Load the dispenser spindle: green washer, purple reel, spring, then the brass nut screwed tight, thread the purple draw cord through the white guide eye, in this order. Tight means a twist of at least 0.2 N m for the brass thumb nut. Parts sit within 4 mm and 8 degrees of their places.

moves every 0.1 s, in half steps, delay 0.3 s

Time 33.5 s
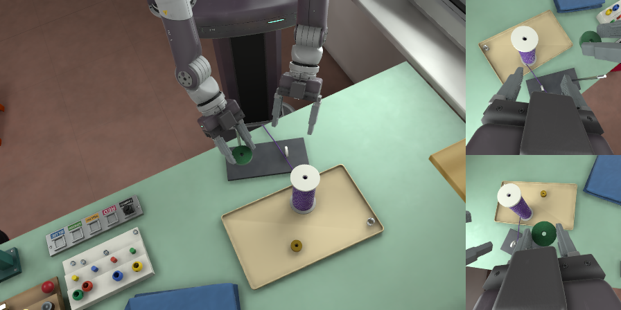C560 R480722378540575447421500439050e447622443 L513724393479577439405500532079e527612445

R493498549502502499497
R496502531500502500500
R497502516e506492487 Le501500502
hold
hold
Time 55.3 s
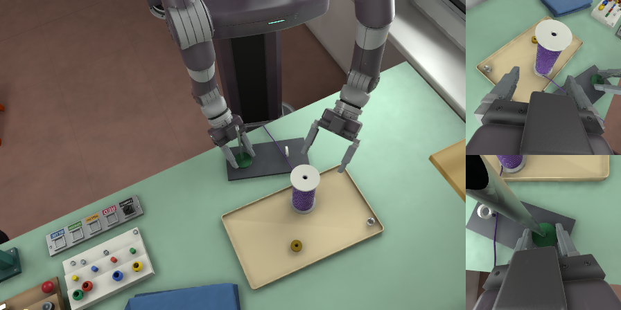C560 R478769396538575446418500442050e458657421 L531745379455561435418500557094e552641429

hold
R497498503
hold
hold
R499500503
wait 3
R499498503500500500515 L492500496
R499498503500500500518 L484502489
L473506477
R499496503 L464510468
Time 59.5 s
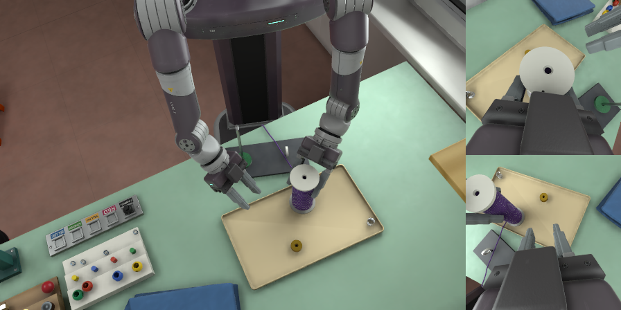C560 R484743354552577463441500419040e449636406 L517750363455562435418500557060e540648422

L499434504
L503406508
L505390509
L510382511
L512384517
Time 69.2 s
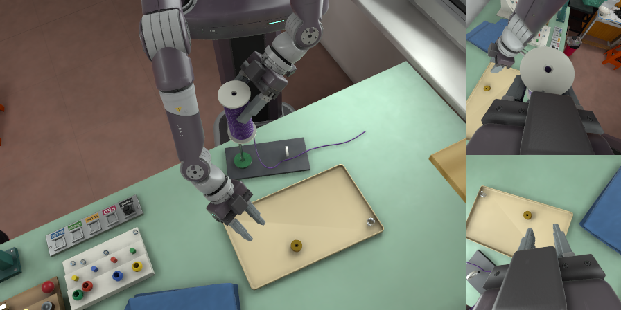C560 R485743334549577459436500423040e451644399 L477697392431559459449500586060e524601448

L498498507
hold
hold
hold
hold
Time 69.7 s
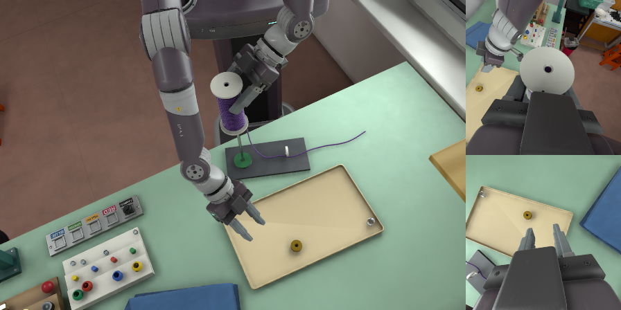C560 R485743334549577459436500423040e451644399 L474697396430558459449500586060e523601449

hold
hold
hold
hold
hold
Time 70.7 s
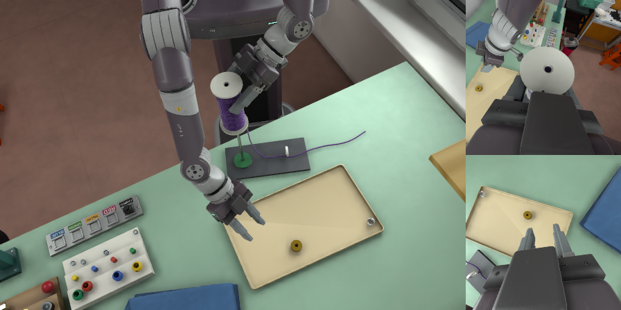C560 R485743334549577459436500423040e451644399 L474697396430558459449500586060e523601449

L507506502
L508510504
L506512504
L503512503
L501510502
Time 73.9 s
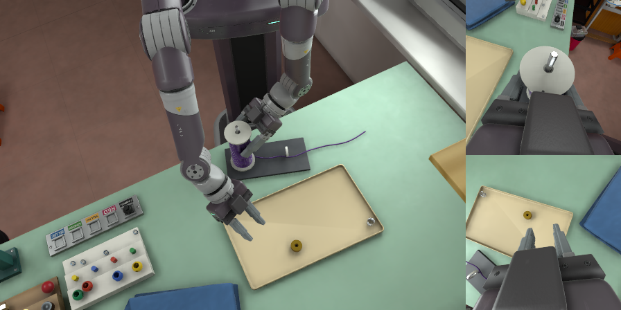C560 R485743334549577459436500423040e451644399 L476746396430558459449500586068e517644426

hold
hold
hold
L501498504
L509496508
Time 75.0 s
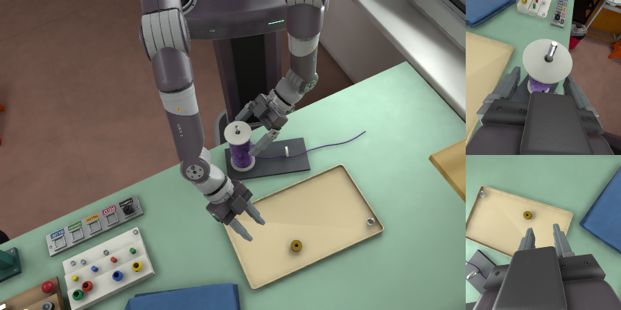C560 R485743334549577459436500423040e451644399 L481745400430558459449500586090e521642426

L568504481503502495500
L569514462504502492500
L571520448505502490496
L574522443505502490500
L576520443505502490496
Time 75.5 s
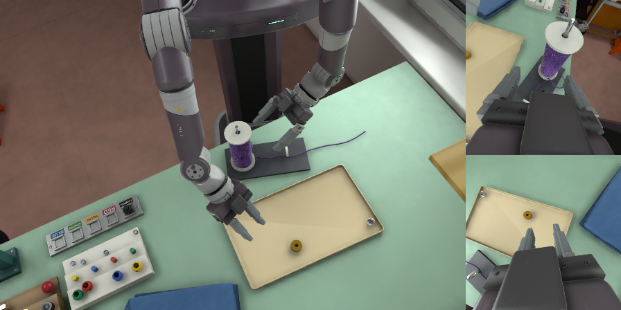C560 R485743334549577459436500423040e451644399 L499744398431561461450500587090e539640425

L574520443505502490500
L572520444505502490496
L573520441503502490500
L573520441503502490496
L571522442504502488500
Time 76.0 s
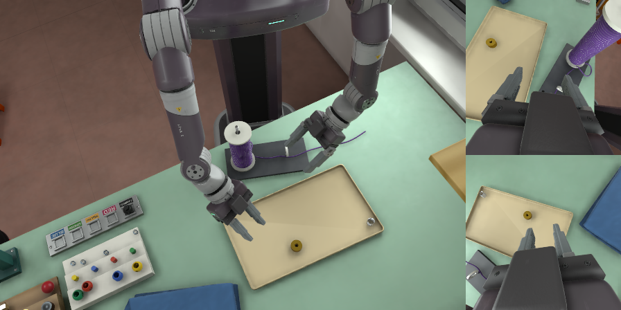C560 R486743334549577459436500423040e451644399 L517750384435567465453500588078e550642420

L572522444504500488496
L572520444503500490500
L572518444503502490496
L569518443505502490500
L569520443505502490496
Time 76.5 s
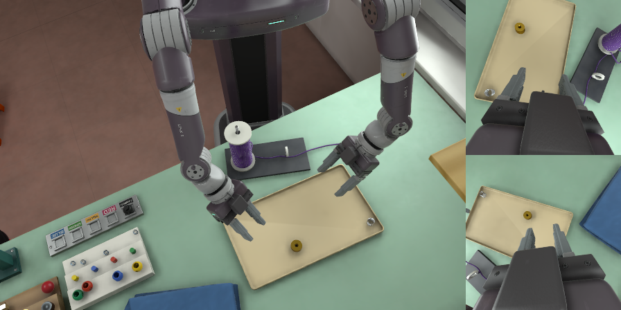C560 R486743334549577459436500423040e451643399 L540757367441575470455500589070e561652414

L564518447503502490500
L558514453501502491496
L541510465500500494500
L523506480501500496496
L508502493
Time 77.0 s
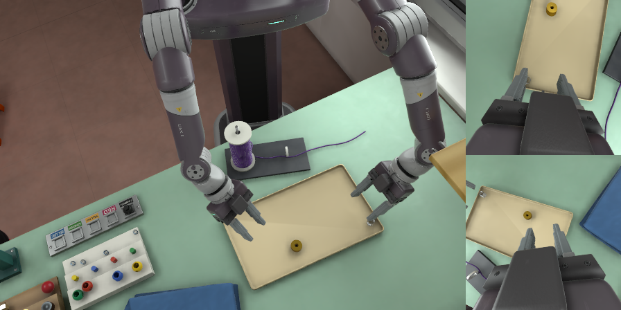C560 R486743334549577459436500423040e451643399 L559762352447581475457500590058e567668412

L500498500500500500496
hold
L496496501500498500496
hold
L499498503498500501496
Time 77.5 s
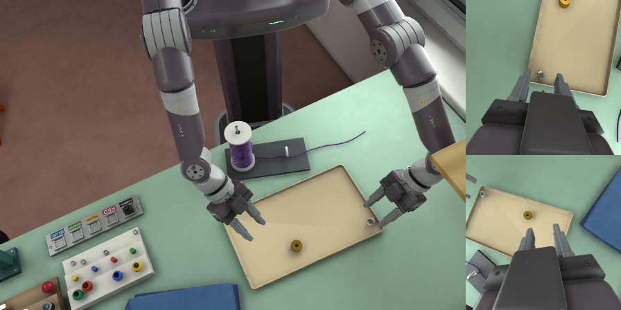C560 R486743334549577459436500423040e451643399 L563763349448582476457500590050e568674412

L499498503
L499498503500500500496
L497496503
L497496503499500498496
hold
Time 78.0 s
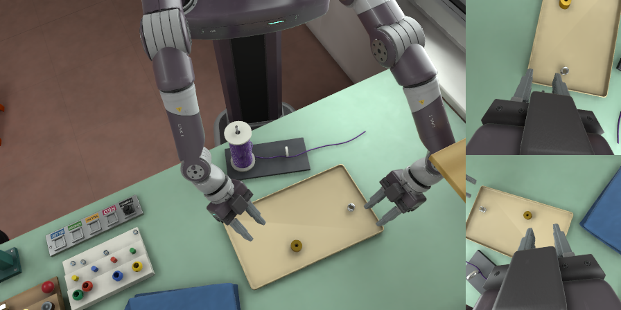C560 R486743334549577459436500423040e451643399 L563763349448582475457500590038e568674413

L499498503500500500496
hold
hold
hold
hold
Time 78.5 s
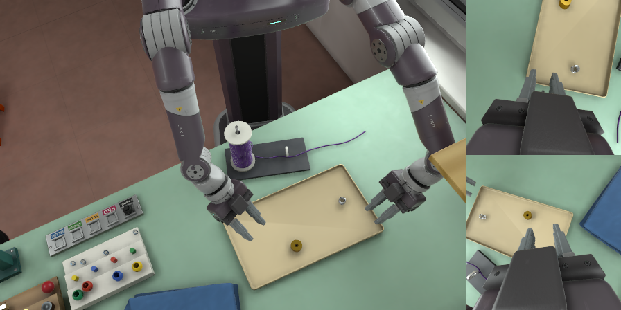C560 R486743334549577459436500423040e451643399 L562763349448582475457500590030e567674412

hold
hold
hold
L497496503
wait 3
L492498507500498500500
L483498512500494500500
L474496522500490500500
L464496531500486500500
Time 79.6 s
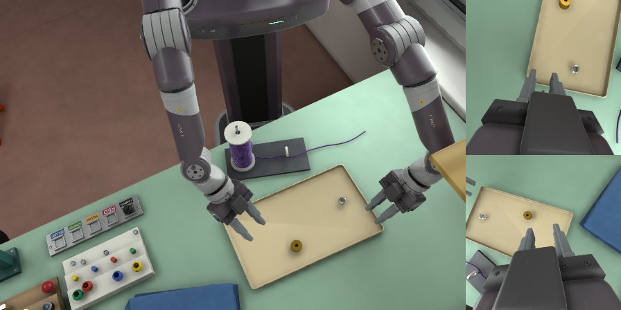C560 R486743334549577459436500423040e451643399 L562763349448582475457500590030e567672412

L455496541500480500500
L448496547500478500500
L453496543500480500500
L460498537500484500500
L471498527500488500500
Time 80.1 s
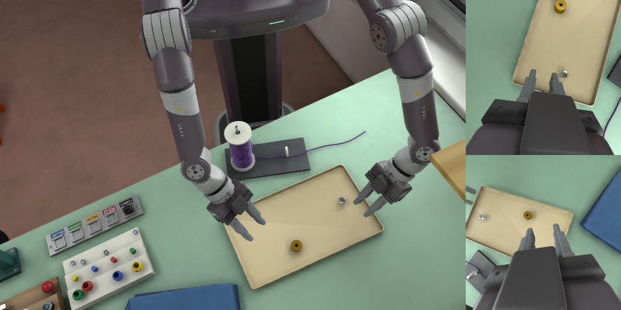C560 R486743334549577459436500423040e451643399 L554763355451582469447500585030e564661412

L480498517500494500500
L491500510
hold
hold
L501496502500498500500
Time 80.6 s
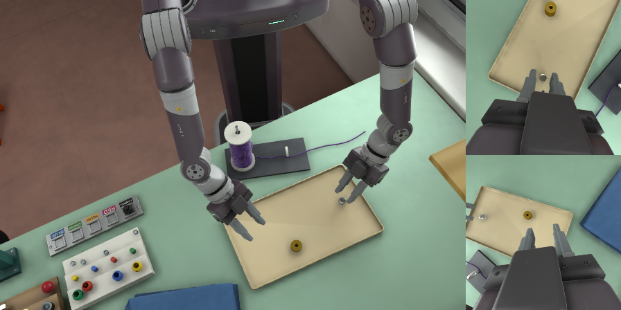C560 R486743334549577459436500423040e451643399 L545763364456582462435501576030e559653414

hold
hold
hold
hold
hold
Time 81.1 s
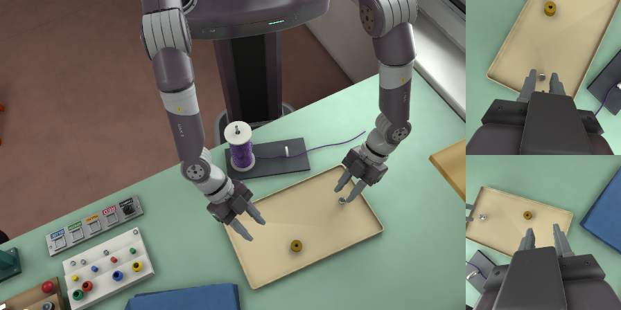C560 R486743334549577459436500423040e451643399 L545763364457582462435500576030e559653414

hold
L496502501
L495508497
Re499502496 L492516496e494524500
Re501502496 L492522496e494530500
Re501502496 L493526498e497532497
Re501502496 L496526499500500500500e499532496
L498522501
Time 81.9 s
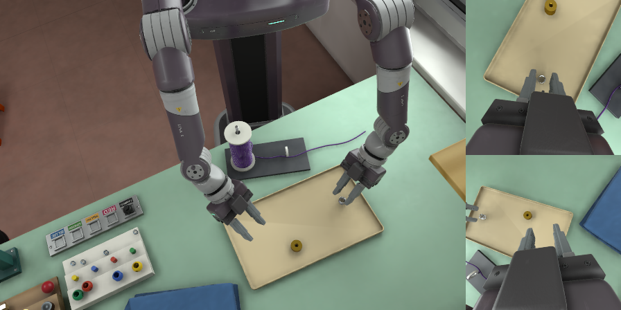C560 R486743334549577459436500423040e451643399 L544767363456582462435500576030e558657414

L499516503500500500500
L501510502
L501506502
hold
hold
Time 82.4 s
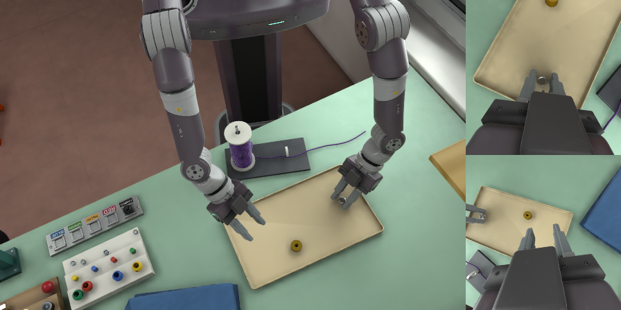C560 R486743334549577459436500423040e451643399 L543772362456582463435500576030e558663414

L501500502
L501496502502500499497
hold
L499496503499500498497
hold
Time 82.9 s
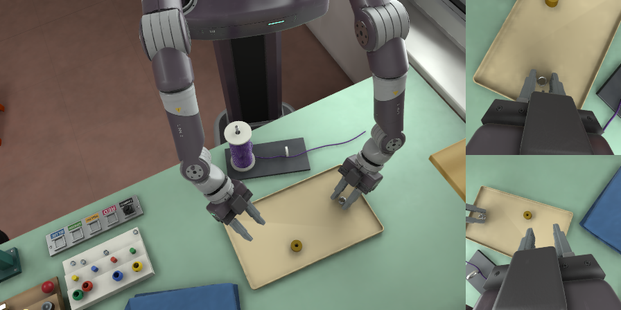C560 R485743334549577459436500423040e451643399 L543772362456582463435500576030e558663414

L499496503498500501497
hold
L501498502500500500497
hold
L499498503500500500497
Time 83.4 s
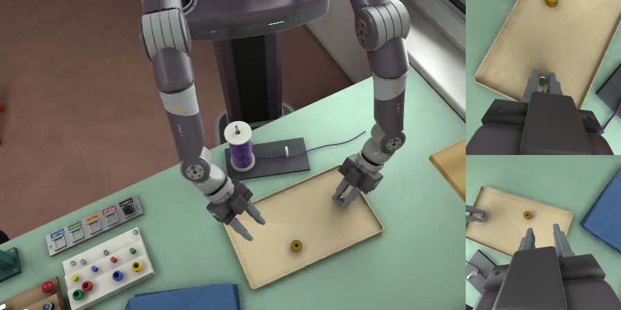C560 R486743334549577459436500423040e451643399 L544772362456582462435500576021e558662414

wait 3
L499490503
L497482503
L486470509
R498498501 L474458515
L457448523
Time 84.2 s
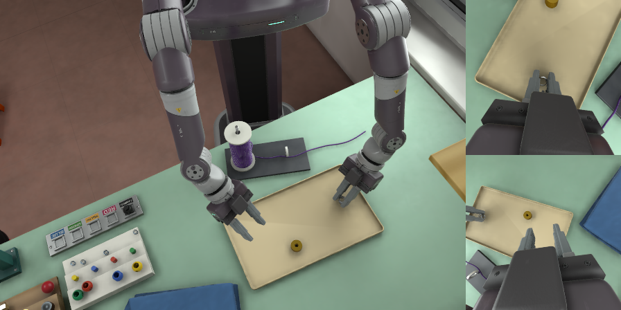C560 R486743334549577459436500423040e451643399 L544770363456582462435500576018e558662414

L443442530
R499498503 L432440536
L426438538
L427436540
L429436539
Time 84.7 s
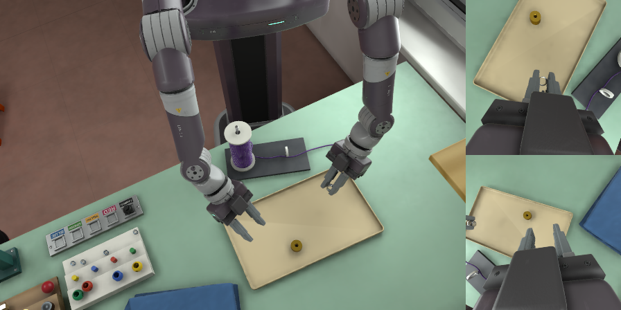C560 R485743333549577459436500423040e451643399 L531756369457582462435501576018e549645417

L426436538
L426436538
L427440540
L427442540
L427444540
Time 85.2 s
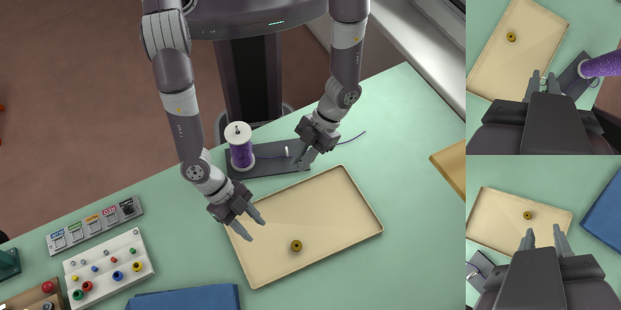C560 R485743333549577459436500423040e451643399 L512739378457582462435501576018e535627426

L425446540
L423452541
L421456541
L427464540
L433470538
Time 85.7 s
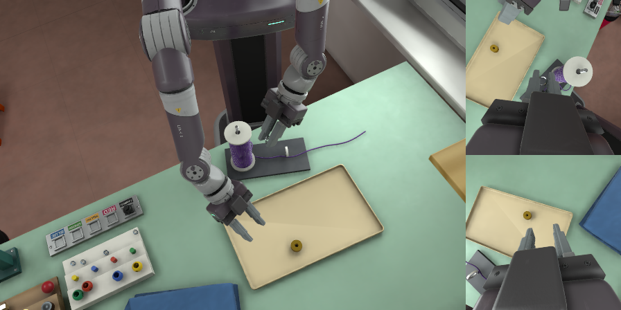C560 R485743333549577459436500423040e451643399 L494726387457582462435501576018e525616436

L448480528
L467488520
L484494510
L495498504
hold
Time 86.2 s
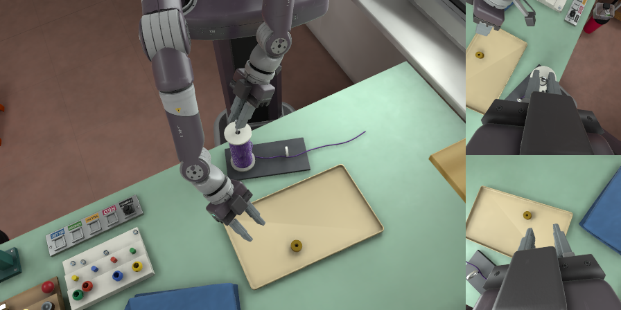C560 R485743334549577459436500423040e451643399 L477719396457582462435501576018e516610448

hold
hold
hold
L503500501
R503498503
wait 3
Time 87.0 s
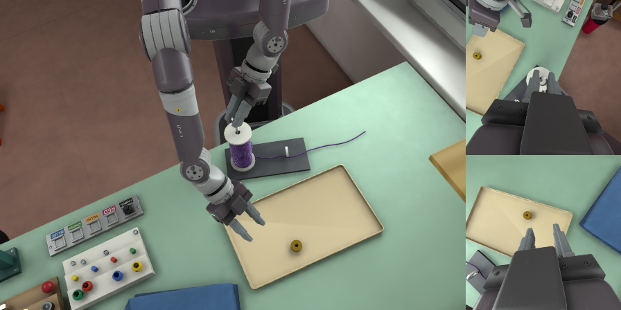C560 R485743333549577459436500423040e451643399 L476719396456582462435500576018e516610448

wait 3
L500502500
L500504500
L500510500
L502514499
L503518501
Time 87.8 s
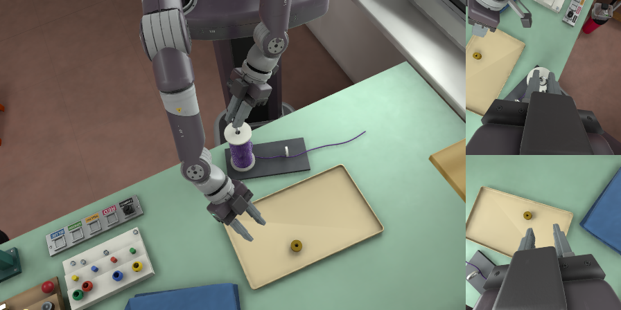C560 R486743334549577459436500423040e451643399 L476719396456582463435500576018e516610448

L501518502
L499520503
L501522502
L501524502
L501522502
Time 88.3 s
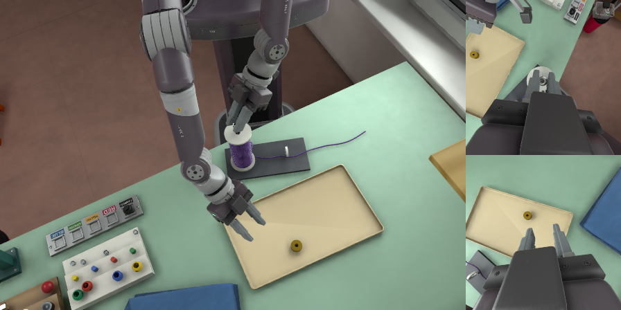C560 R486743334549577459436500423040e451643399 L476724396456582463435500576018e515614445

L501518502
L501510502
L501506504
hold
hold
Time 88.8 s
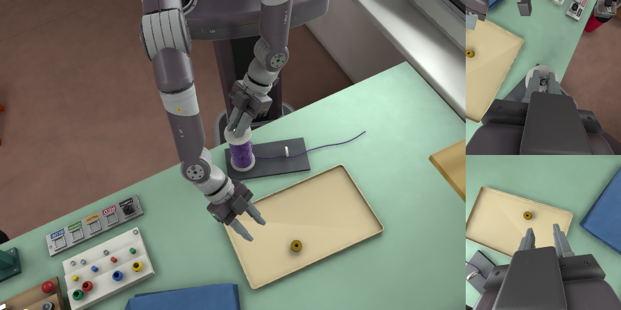C560 R486743334549577459436500423040e451643399 L476729395456582462435500576018e514619444

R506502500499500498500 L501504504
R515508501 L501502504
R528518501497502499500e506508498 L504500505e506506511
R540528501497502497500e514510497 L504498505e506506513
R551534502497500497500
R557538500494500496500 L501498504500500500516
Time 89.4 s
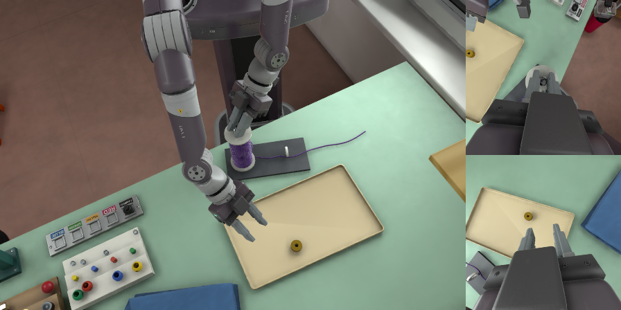C560 R487744334550576459436501423040e452645399 L476729396456581462435500576018e514619444

R557540500494500496500 L501498502
R558540502496500495500 L501496502
R553534501496500495500e524568526 L506494506
R546528499 L513490513500498500500
R532518502497500497500 L522482516500494500500
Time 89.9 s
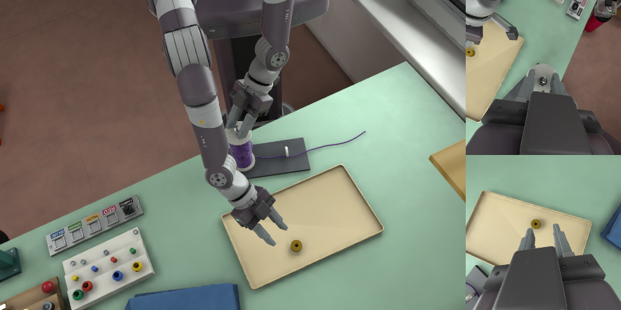C560 R502755333552573456436500423040e462658398 L477729396456582462435500576034e515619446

R520510502 L530474513498488501503e514474516
R510506503497500499500 L536472507498480501500e515474520
L537472498496472501514e515478526
L542478494497468503500e515488526
L545486491497466503517e513494519
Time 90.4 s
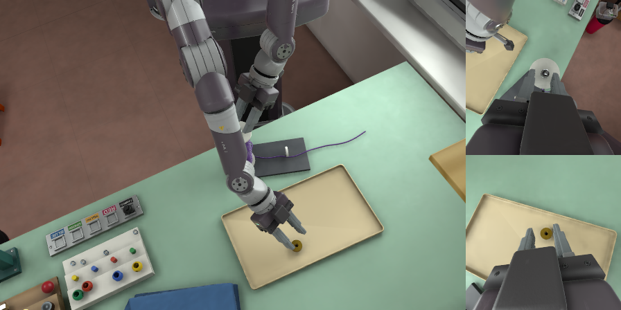C560 R511761333554571455436500423040e465668402 L482726398458581460431500573037e518616449

L547496488496464501500e506500506
L546504486496464501512e501504496
L548510486496464501500
L549514488496464501500
L547514490496466501500
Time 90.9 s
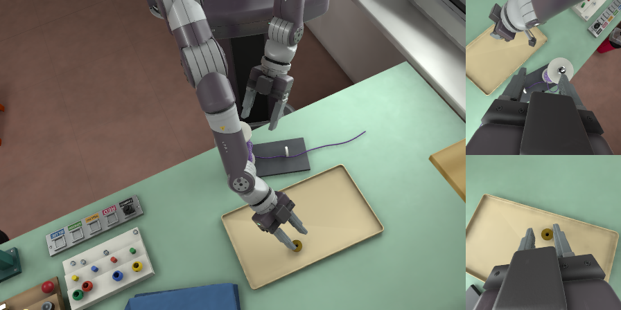C560 R512762333554571455436500423040e465668402 L494721396471579446412500547079e522612454

R501498502 L542510492496472499500
L530506496497480499500
L518502498498486501500
R499498503
hold
